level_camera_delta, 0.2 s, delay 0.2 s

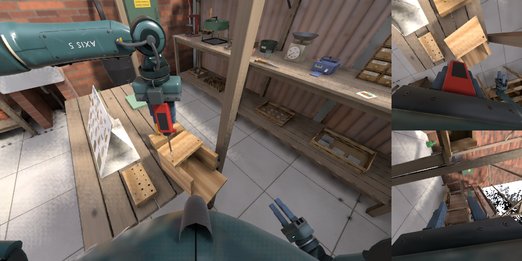R 326 619 204, -41 0 91, -2 -100 -1, 51. L -93 268 329, 1 100 -1, 100 -1 0, 42. Base. Head 0 44. Camera 633, 0 70 72, 100 0 0

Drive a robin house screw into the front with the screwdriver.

R500500500 L500503497500500500490 B500500500
